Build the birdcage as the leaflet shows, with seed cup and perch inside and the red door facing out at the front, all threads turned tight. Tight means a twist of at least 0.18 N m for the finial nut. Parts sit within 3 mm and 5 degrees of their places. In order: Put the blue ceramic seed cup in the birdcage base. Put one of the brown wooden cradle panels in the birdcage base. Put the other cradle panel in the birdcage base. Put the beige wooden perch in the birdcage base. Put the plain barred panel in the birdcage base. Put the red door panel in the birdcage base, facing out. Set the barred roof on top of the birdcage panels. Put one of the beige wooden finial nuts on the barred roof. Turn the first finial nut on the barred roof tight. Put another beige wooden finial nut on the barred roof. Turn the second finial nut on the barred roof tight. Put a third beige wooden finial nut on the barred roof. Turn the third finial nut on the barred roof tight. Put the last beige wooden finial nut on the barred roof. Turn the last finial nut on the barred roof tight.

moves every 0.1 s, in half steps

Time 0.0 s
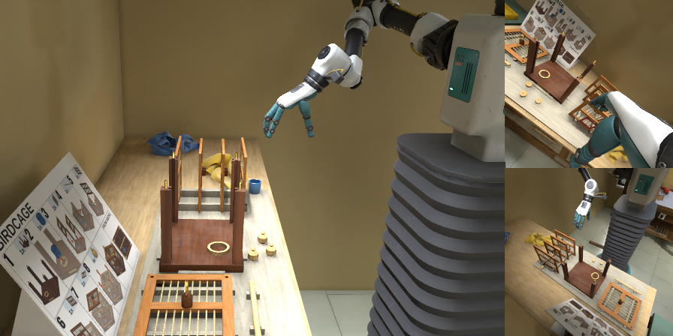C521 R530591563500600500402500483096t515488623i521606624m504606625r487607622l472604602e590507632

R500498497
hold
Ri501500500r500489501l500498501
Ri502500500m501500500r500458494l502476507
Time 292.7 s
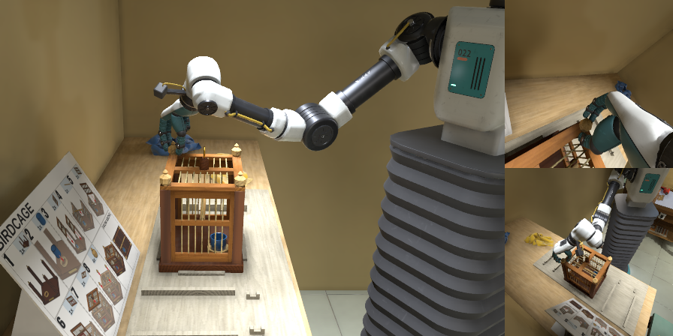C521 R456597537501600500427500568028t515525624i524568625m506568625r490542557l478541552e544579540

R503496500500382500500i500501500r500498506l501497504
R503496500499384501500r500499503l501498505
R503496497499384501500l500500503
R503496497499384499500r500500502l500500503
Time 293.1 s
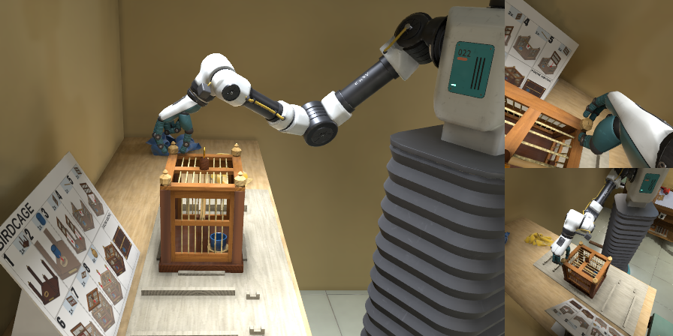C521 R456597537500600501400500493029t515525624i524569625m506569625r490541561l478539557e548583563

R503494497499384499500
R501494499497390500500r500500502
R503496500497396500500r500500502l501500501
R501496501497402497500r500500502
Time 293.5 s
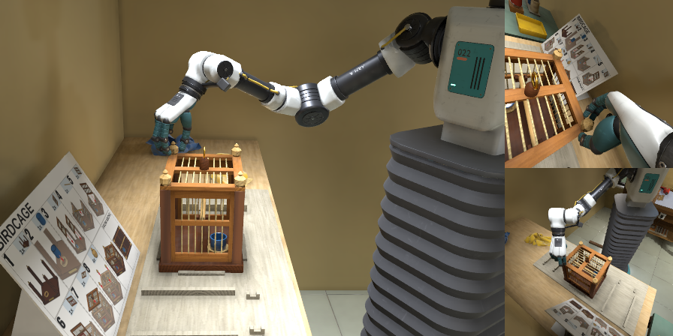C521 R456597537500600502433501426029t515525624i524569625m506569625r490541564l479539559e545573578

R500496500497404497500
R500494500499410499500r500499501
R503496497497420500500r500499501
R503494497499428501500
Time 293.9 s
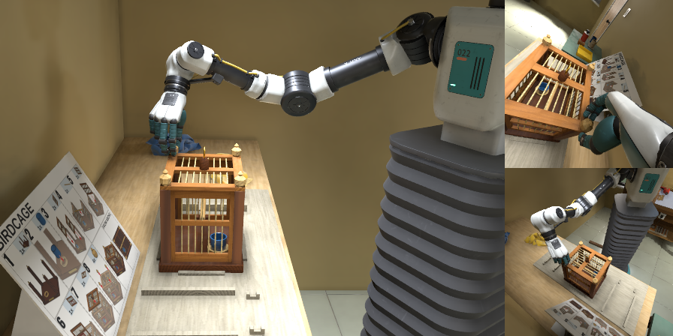C521 R456597537500600500486500401029t515525624i524569625m506569625r490540566l479539559e535564570

R504496499500438500500
R504494499500460500500
hold
hold
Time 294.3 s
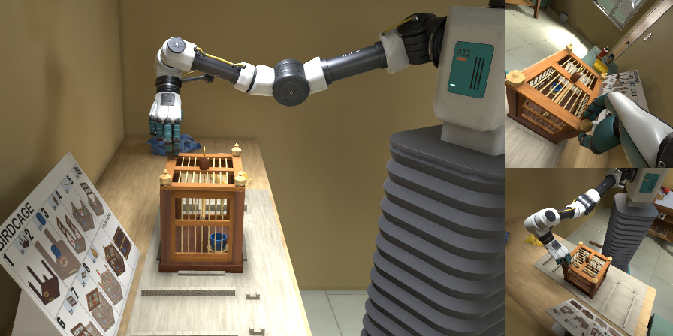C521 R455597537500600500510500400029t515525624i524569625m506569625r490540566l479539559e529555560

R507496501
hold
hold
R504496499500498500500
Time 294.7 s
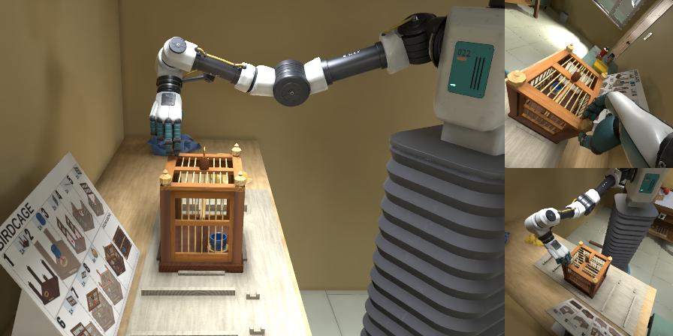C521 R456597537500600500509500400029t515525624i524569625m506569625r490540566l479539559e529555560

hold
hold
hold
R504494499500502500500t500505500i500495500m500495500
R503494500500504500500
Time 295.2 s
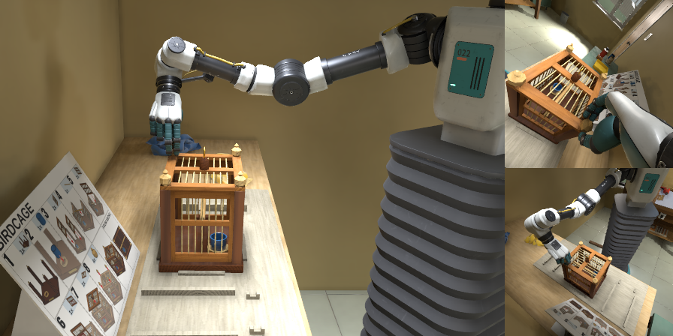C521 R455597537501600500510500400025t515527624i524567625m506567625r490540566l479539559e529555560

R503496500501506501500i500495500m500495500
R506496500501510501500t499500500i500499500m501500500
R506496500500526500500t501513496i499494498m500494497r500500499l500500499
R504496501500544500500t503527490i498487495m499488494r500500497l500500498
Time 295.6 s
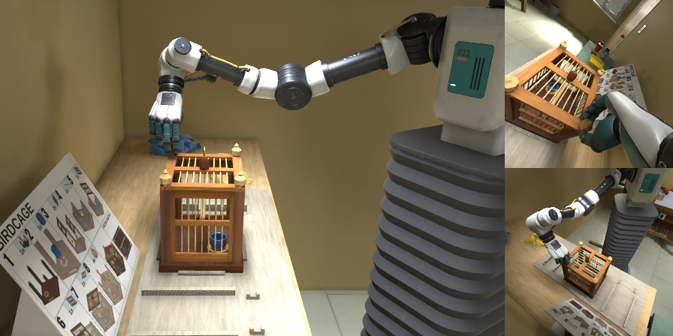C521 R455597537501600501497501400018t515530624i524563625m506564625r490540565l479539559e531558563

R504496501500564500500t504534485i497484494m499484493l501500497
R504496499499582501500i497484494r500500497
R504494499499592501500i497483494m500485494r500500497l501501497
R504494496499596501500t504530487r500500497
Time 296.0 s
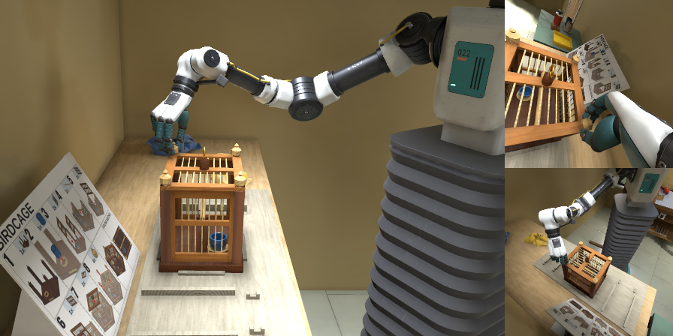C521 R456597538500600500443501418016t515532623i524563625m506563625r490540561l479540555e540569576

R503496497500598500500t504526490i498485495m500487495r500500497l500500498
R503496497500602500500t503523491i498487496m500489495r500500497l500500498
R503496497500606500500t503519494i498490497m500491497l500500498
R503496497501610501500t503516495i497492497m499493497r500501498l500501498
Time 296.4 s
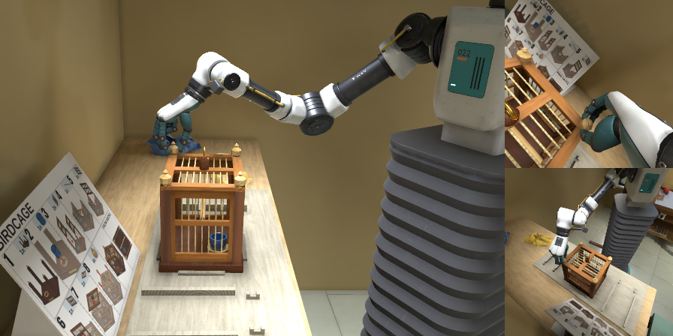C521 R456597537500600500403500475016t515531624i525563625m506563625r491540558l479540553e547578574

R503496497501612501500t503513496i498493498m499494498
R501496499500612500500t502512497i498493498l500501499
R501496499501612499500t502513496i498492498r499501499l500501499
R503496500501612499500t502517494i498491497m500493497
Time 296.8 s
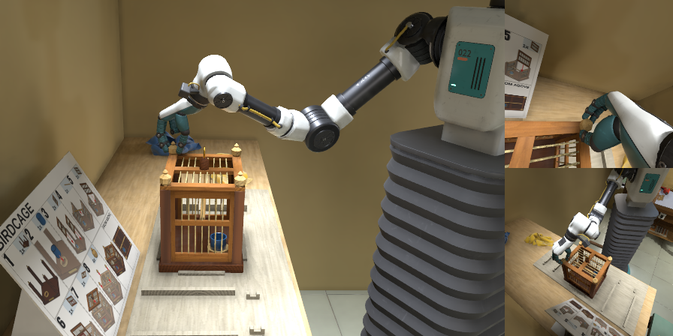C521 R456597537499600499413500550017t515530624i524563625m505562625r490541557l478541551e547583552

R504496499501614499500m500494497r499501499
R503496500501612499500r500502499
R503496500501606499500t502519494i498490497
R503494500501592499500t503522493m500492497
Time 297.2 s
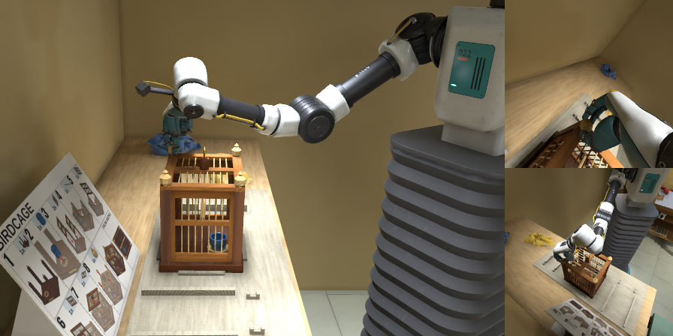C521 R455597537499600500471500596017t515531624i524562625m505562624r490543556l478541551e540572534

R506494500501578499500t504523491i498489496
R504496501500568500500t504522492
R504496501500546500500t503521493
R506494500
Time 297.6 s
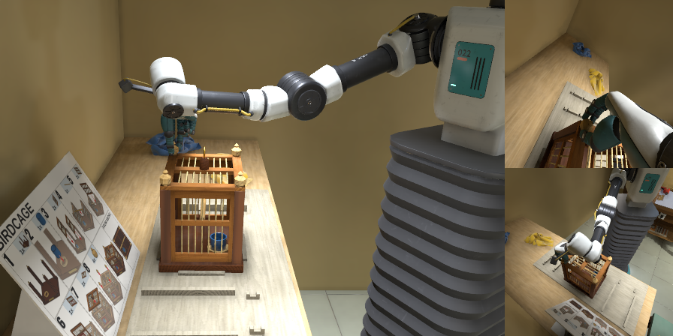C521 R455597537500600501511499599016t515531624i524562625m505562624r490543556l478541551e533557527

R506494500500504500500t503520493i498491497m501493497
hold
Rt503518494
R504496501500496500500t502511497i499495499m500496499
R504496501500488500500t500502500i500499500m500499500
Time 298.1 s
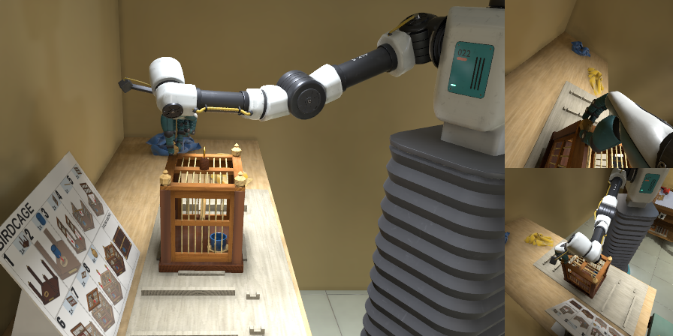C521 R455597537500600500510500599017t515530624i524563625m506562625r490543556l478541551e532556526

R504494501500472500500t500498500i500501500m500502500
R504496501500448500500t499497500i500503500m500504500
R504496499500430500500t499496500i500505500m500505500
R504498499500418500500i500504500
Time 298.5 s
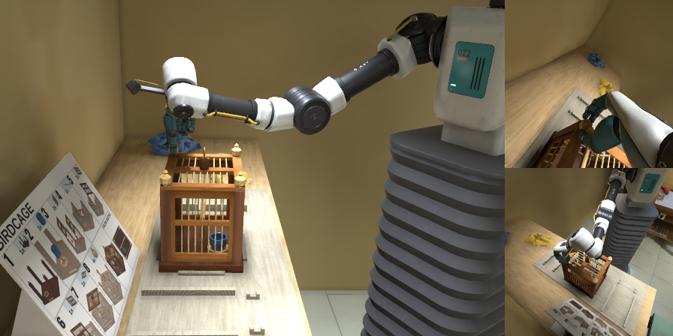C521 R455597537500600500478500598025t515526624i524566625m506566625r490543556l478541551e538568531

R504496499500404500500
R503498500500392500500r500499502l501498502
R503496500501386501500i500501500m500501500r500498506l500498505
R503496500500386500500r500499504l500499504
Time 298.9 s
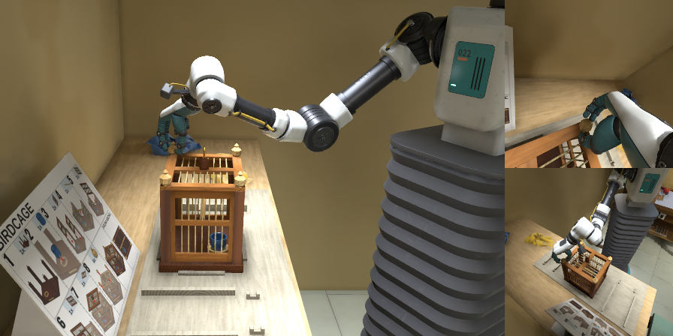C521 R456597537500600500420500559029t515525624i524568625m506568625r490542558l479540553e546581546

R504496499500388500500r500499503l500499503
R503496497500386500500r500498504l500500502
R503496497499386499500
R501494499499388499500l501500502
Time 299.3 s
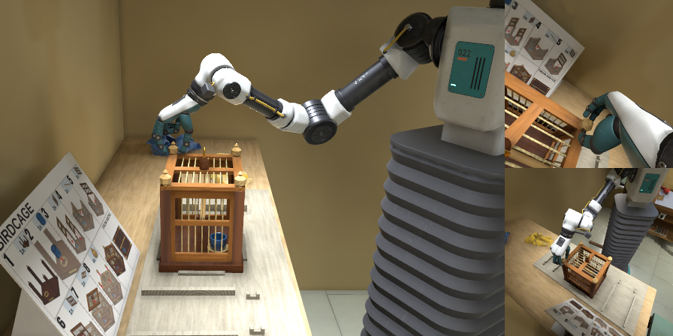C521 R456597537500600502401500484029t515525624i524569625m506569625r490539564l478539557e548581568

R503494500497392500500r500500502
R503496500497396500500l500500502
R501496499497400497500r500501501l500500502
R500494500497404497500r500501501
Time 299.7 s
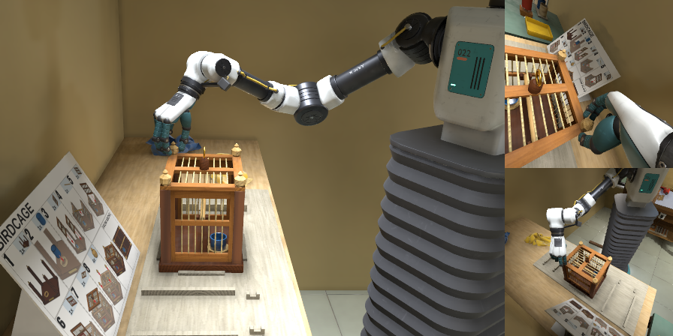C521 R456597537500600502437501422029t515525624i524569625m506569625r490539566l478539559e543571578

R500494500499410499500
R501496499500416500500
R503496497500424500500
R506494497499452499500
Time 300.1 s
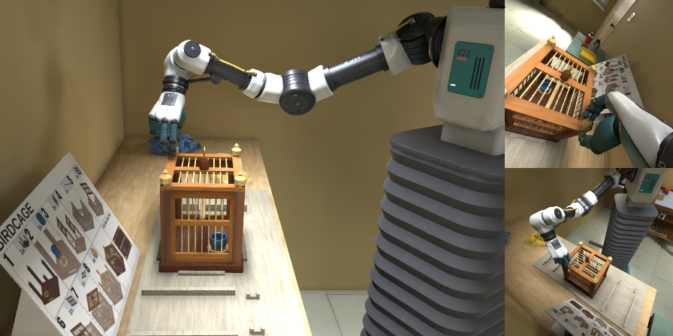C521 R455597537500600501491501400029t515525624i524569625m506569625r490540566l479539560e533561566

hold
hold
hold
hold
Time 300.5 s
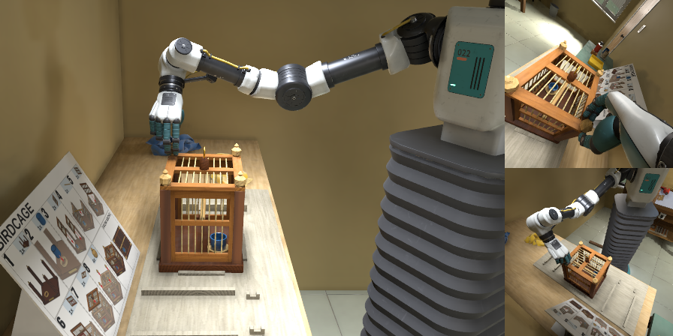C521 R456597537501600500500500400029t515525624i524569625m506569625r490540566l479539560e531559564

hold
R503496497
R501496499
R501496499
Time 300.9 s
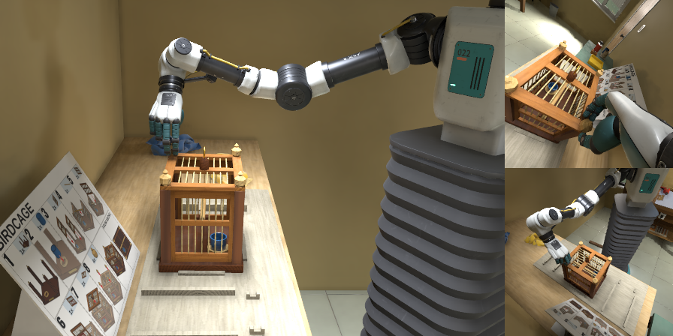C521 R455597537501600500500500400029t515525624i524569625m506569625r490540566l479539560e531558563

hold
hold
Rt500502500i500499500m500499500
R506496500t500505500i500495500m500496500
R506496500500502503500t500505500
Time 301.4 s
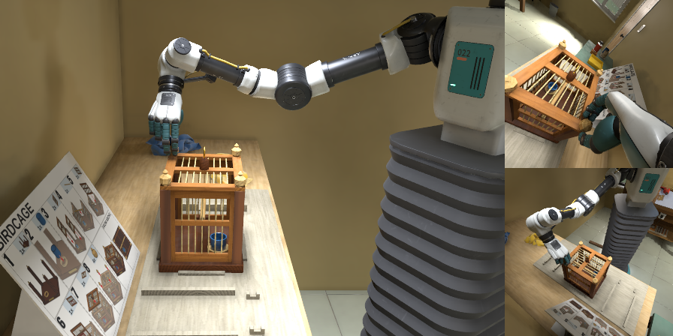C521 R455597537500600500500500400026t515527624i524567625m506568625r490540566l479539560e530558563

R506496500499506501500t500505500i500495500m500495500
R506496500500510500500t500503499i500499500m500499500
R504496501500524500500t501515495i499493498m500494498r500500498l500500498
R503496500500544500500t503526490i498488496m500489495r500500497l501500497
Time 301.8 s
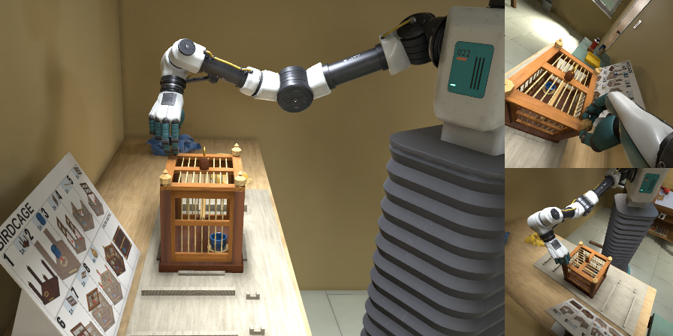C521 R455597537500600501491500400019t515530624i524564625m506564625r490540566l479539559e533561566

R503496500500568500500t503526490i498488496m500489495
R504494499500586500500t504526490i497486495m499488495r500500497l501501497
R504494499499596501500t504525491r500500497
R503494497499598501500t504526490i497485495r500500497l500500498
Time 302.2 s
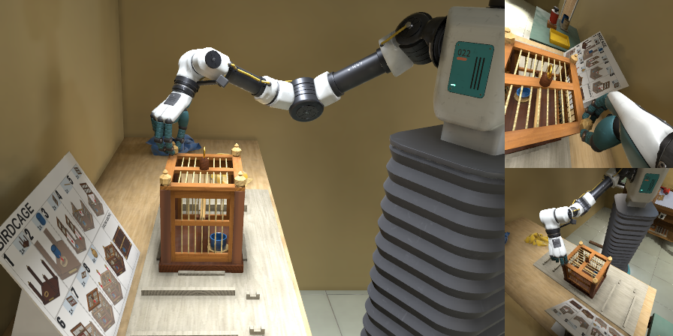C521 R456597537500600501440501420016t515532624i524563625m505562624r490540562l479540555e542570578

R503496497499600501500t504524491i498486496m500490496r500500497l500500498
R503496497500604500500t503522492i498487496m501491497l500500498
R501496496500608500500t502519493i498489496m501493497r500501497l500501498
R500496497500608500500t502516495i498491497m501494498l500501498
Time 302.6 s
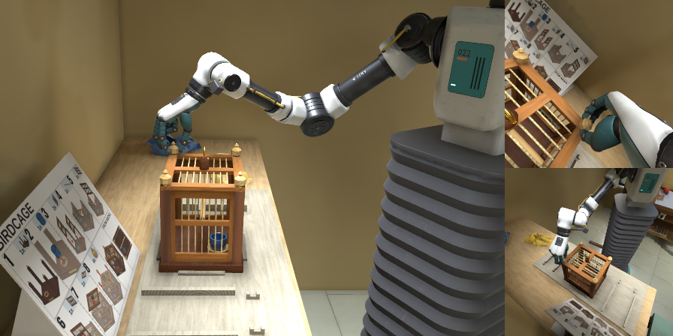C521 R456597537500600499402500478016t515532624i524563625m506562625r491540559l479540553e548580571

R501496499500610500500t502514496i498492498m500495498
R501496499501610499500t503514496r499501499l500501499
R501496499501608499500t503513496i498493498m500496498l500501499
R501496499501610499500i498494498r499501499
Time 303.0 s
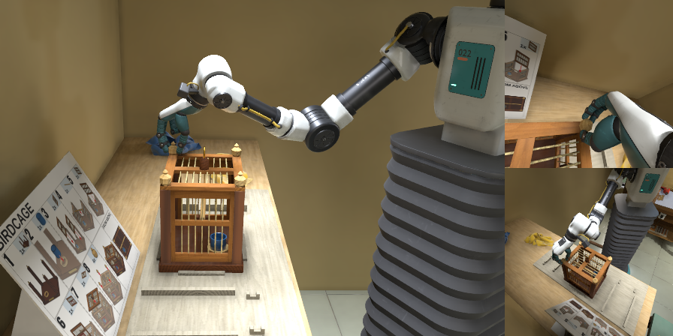C521 R455597537499600499414500552017t514530624i524563626m506562625r490541557l478542551e547582549

R503496500501610499500t502512497m500497499r500501499
R503496500501610499500t503514496r500502499
R503496500501600499500t503517495i499492497m500496498
R503494500500584497500m500495498
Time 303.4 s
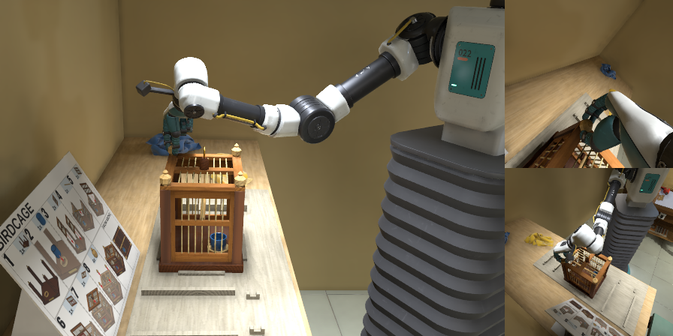C521 R455597537498600500471500596017t514530624i524562625m506562625r490543556l478542551e539570532

R503494500500572497500
R504494501499556499500t505519494m500494497
R506494500500532500500
Rt506519494i498492497
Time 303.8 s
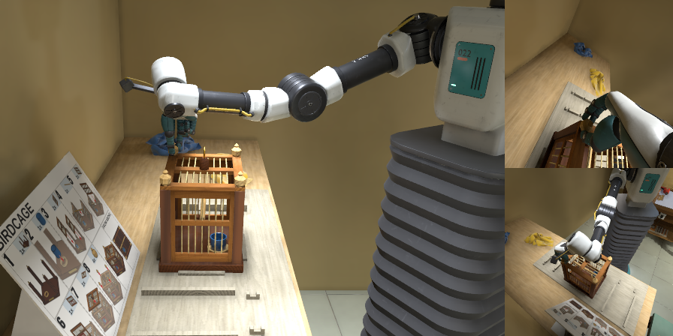C521 R455597537498600500509500600017t513531624i524562625m506562624r490543556l478542551e533557527

R506494500500502497500m500493498
Rt506520493i498491497
Rt505521493i498490497m500492497
Rt504517495i498492498m500494498
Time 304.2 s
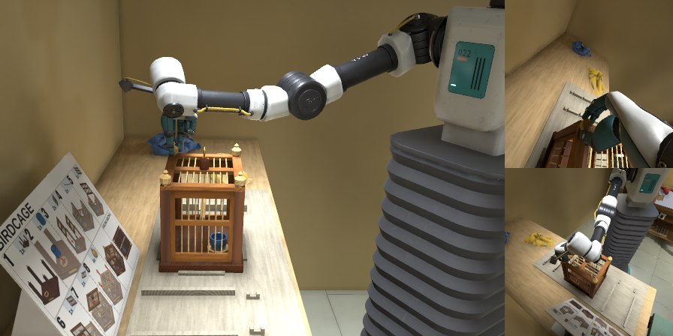C521 R455597537499600500510500599016t514531624i524562625m506562625r490543556l478542551e532556527

R504494501500492500500t501506498i499497499m500498499
R504494501500480500500t500499500i500501500m500501500
R504496501500456497500t500497500i500503500m500503500
R504496501500436497500t500496500i500505500m500505500
